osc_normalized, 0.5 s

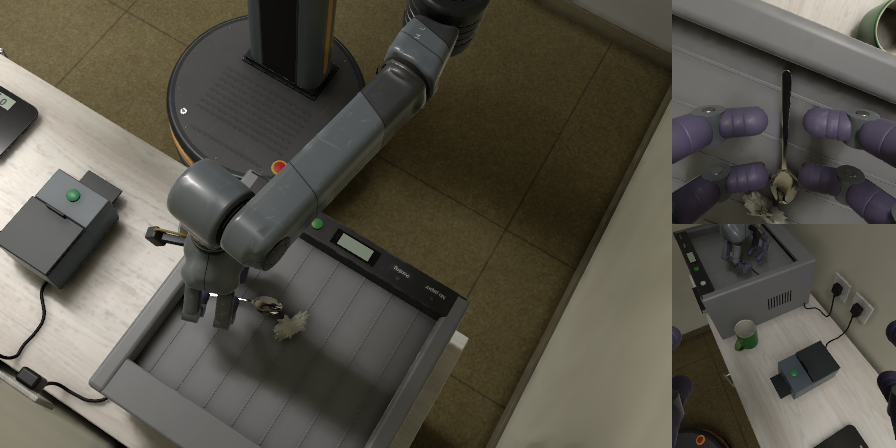R 589 -48 529, 38 69 -61, 88 -47 3, 151, tips 22 -87 176, 22 87 176, -22 87 176, -22 -87 176. L 725 430 247, 10 3 -99, -94 -33 -10, 22, tips 22 21 156, 22 -20 156, -22 -20 156, -22 20 156. Camera 934 682 1273, -35 -15 -92, -53 85 6

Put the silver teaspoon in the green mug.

[0.000, 0.001, 0.000, 0.000, 0.000, 0.001, -1.00, 0.000, 0.000, 0.000, 0.000, 0.000, 0.000, 0.000, 0.000, 0.000, 0.000, 0.000, 0.000, 0.007, 0.008, -0.237, 0.001, 0.004, 0.014, 0.70, 0.000, 0.000, 0.000, 0.000, 0.000, 0.000, 0.000, 0.000, 0.000, 0.000, 0.000, 0.000]
